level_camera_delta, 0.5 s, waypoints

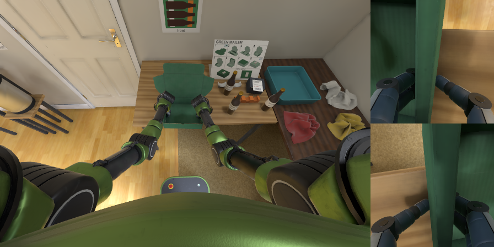R 135 892 504, -12 98 13, -99 -12 -1, 3, tips 0 -10 142, 12 10 144, -12 10 144. L -135 891 516, 14 99 8, -99 14 3, 3, tips 0 11 143, 12 -9 144, -12 -10 143. Base. Camera 912, 1 89 45, 100 -2 0

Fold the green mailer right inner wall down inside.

R497500564501499500497t500521488i500481490m500482490 L499500552500499500497t500479489i500522487m500518490 B500500500
